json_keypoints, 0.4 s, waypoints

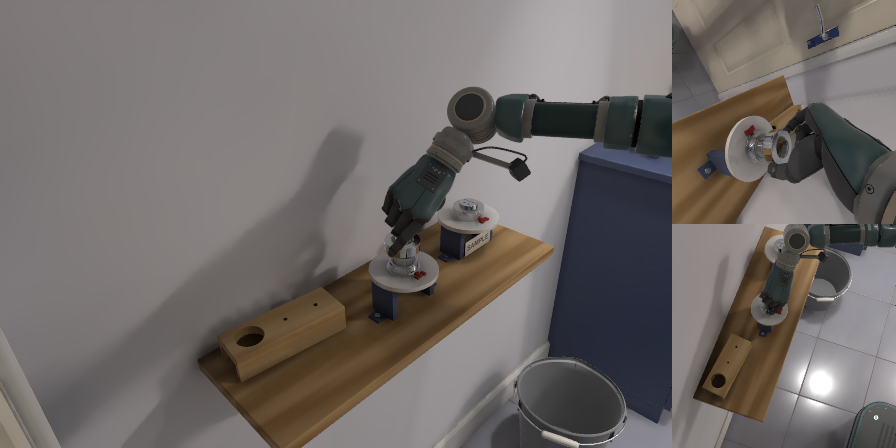R 656 -150 125, 41 16 -90, -36 93 0, 35, tips 15 11 124, 14 77 125, 6 44 63, -10 42 56, -22 41 51. Camera 153 361 573, 69 -52 -50, -63 -77 -7
{"arm": {"points": [607.0, -169.2, 232.7, 666.1, -175.4, 124.8, 646.6, -124.3, 125.1], "thumb": [14.9, 11.0, 124.4], "index": [14.2, 77.2, 125.2], "middle": [6.1, 44.2, 62.9], "ring": [-9.8, 42.4, 55.9], "little": [-21.7, 40.9, 51.1]}}

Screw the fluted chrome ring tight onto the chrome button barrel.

{"arm": {"points": [609.0, -169.9, 225.0, 663.9, -170.4, 116.5, 649.6, -133.0, 116.5], "thumb": [14.9, 34.0, 120.4], "index": [17.1, 55.0, 120.4], "middle": [6.1, 44.7, 62.9], "ring": [-9.8, 43.4, 55.9], "little": [-21.7, 41.9, 51.1]}}
